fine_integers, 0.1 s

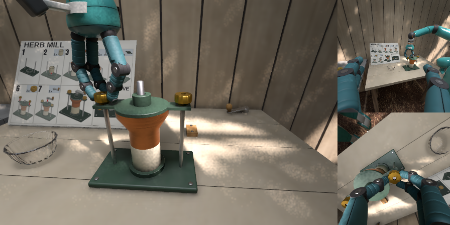R 468 -54 168, -1 1 -100, 86 51 0, 17, tips 0 -18 145, 12 20 147, -12 12 145. L 247 439 376, 68 -72 -11, -73 -69 0, 126, tips 0 75 145, 12 -74 147, -12 -74 147. Base. Head -26 23. Camera 191 -42 235, 83 -41 -39, -44 -90 0
46756,-5388,16805,-15418,-27241,-30,1670,0,-1805,14490,1152,1965,14662,-1151,1185,14484,24749,43881,37588,18448,-8001,16619,12610,0,7515,14544,1152,-7410,14653,-1152,-7410,14652,0,0,0,-4572,3983

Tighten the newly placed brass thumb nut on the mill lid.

46621,-5032,16806,-15534,-27133,-33,1927,0,-2005,14490,1151,2266,14662,-1151,1385,14484,24737,43962,37570,18441,-7997,16623,12610,0,7516,14543,1151,-7410,14652,-1152,-7410,14652,9,5,1,-4549,3981
